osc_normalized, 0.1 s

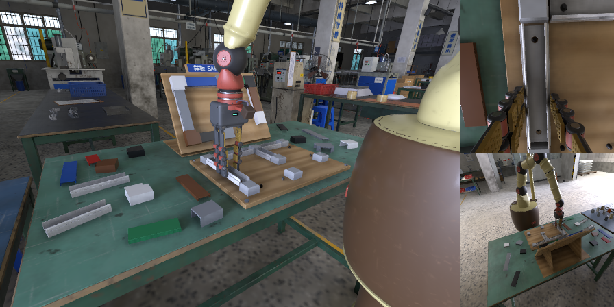R 482 153 46, -1 0 -100, -26 -97 1, 35. Base. Camera 98 597 307, 61 -71 -36, -75 -66 2

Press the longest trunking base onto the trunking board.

[0.000, -0.002, -0.024, 0.000, 0.000, 0.000, 1.00, 0.000, 0.000, 0.000]
